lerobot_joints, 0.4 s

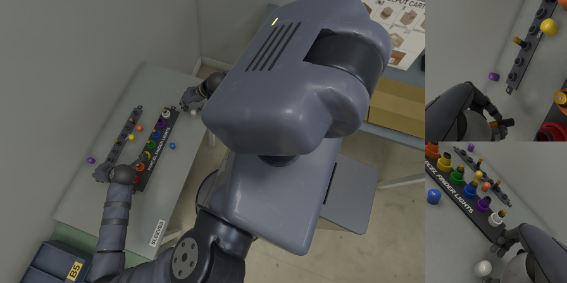R joints -14 47 -20 126 23 -55 21, 377 -229 917, 0 0 -100, 94 35 0, 37, tips 15 21 124, 24 73 125, 6 73 125, -10 40 66, -21 39 59. L joints 41 41 -74 107 8 -75 51, 516 193 926, 9 36 -93, -97 23 -1, 1, tips 16 -34 125, 16 -57 126, 7 -44 66, -10 -42 59, -22 -40 54. Torso joints 854. Base. Camera 96 153 1777, 14 -31 -94, -90 -44 0
{"right_j1.pos": -14.2, "right_j2.pos": 46.6, "right_j3.pos": -19.6, "right_j4.pos": 125.7, "right_j5.pos": 23.1, "right_j6.pos": -55.4, "right_j7.pos": 21.4, "right_grip.pos": 38, "right_thumb_x.pos": 15.1, "right_thumb_y.pos": 21.2, "right_thumb_z.pos": 124.1, "right_index_x.pos": 23.7, "right_index_y.pos": 72.7, "right_index_z.pos": 125.1, "right_middle_x.pos": 6.1, "right_middle_y.pos": 72.8, "right_middle_z.pos": 125.3, "right_ring_x.pos": -9.8, "right_ring_y.pos": 40.3, "right_ring_z.pos": 65.7, "right_little_x.pos": -20.9, "right_little_y.pos": 39.4, "right_little_z.pos": 59.3, "left_j1.pos": 41.2, "left_j2.pos": 40.9, "left_j3.pos": -74.1, "left_j4.pos": 106.7, "left_j5.pos": 8.2, "left_j6.pos": -75.4, "left_j7.pos": 50.8, "left_grip.pos": 2, "left_thumb_x.pos": 16.1, "left_thumb_y.pos": -34.2, "left_thumb_z.pos": 124.6, "left_index_x.pos": 16.0, "left_index_y.pos": -57.4, "left_index_z.pos": 125.7, "left_middle_x.pos": 6.6, "left_middle_y.pos": -44.0, "left_middle_z.pos": 66.3, "left_ring_x.pos": -9.9, "left_ring_y.pos": -41.8, "left_ring_z.pos": 59.1, "left_little_x.pos": -21.7, "left_little_y.pos": -40.4, "left_little_z.pos": 53.6, "t1.pos": 854.0, "forward.pos": 0.0, "left.pos": 0.0, "turn_left.pos": 0.0}

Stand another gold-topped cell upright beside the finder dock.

{"right_j1.pos": -14.2, "right_j2.pos": 46.6, "right_j3.pos": -19.6, "right_j4.pos": 125.7, "right_j5.pos": 23.1, "right_j6.pos": -55.3, "right_j7.pos": 21.4, "right_grip.pos": 38, "right_thumb_x.pos": 15.7, "right_thumb_y.pos": 21.1, "right_thumb_z.pos": 124.3, "right_index_x.pos": 24.0, "right_index_y.pos": 73.1, "right_index_z.pos": 125.1, "right_middle_x.pos": 6.1, "right_middle_y.pos": 72.7, "right_middle_z.pos": 125.4, "right_ring_x.pos": -9.9, "right_ring_y.pos": 40.4, "right_ring_z.pos": 65.5, "right_little_x.pos": -21.1, "right_little_y.pos": 39.4, "right_little_z.pos": 59.3, "left_j1.pos": 42.5, "left_j2.pos": 37.4, "left_j3.pos": -81.1, "left_j4.pos": 103.5, "left_j5.pos": -2.7, "left_j6.pos": -85.6, "left_j7.pos": 48.3, "left_grip.pos": 0, "left_thumb_x.pos": 16.8, "left_thumb_y.pos": -40.5, "left_thumb_z.pos": 122.8, "left_index_x.pos": 17.0, "left_index_y.pos": -51.2, "left_index_z.pos": 123.7, "left_middle_x.pos": 6.6, "left_middle_y.pos": -44.0, "left_middle_z.pos": 66.4, "left_ring_x.pos": -9.9, "left_ring_y.pos": -41.9, "left_ring_z.pos": 59.1, "left_little_x.pos": -21.4, "left_little_y.pos": -40.3, "left_little_z.pos": 53.6, "t1.pos": 854.2, "forward.pos": 0.0, "left.pos": 0.0, "turn_left.pos": 0.0}
